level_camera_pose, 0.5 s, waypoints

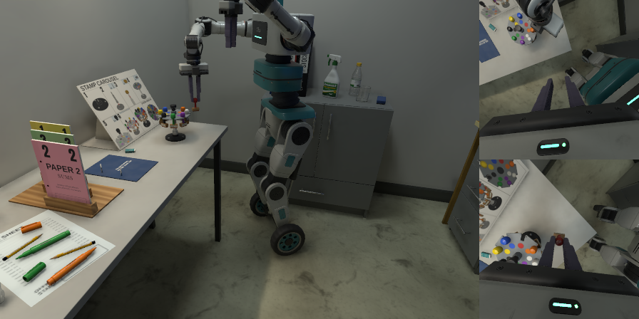R -206 395 1451, 0 100 0, 94 0 35, 21. L -35 137 1395, 0 100 1, 44 0 90, 32. Base. Camera 1313, 1 44 90, 100 -2 0
R448599613500600500594500535021 L491534599500600501544500590032 B500500500

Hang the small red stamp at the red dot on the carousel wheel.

R426602606500600499599500512013
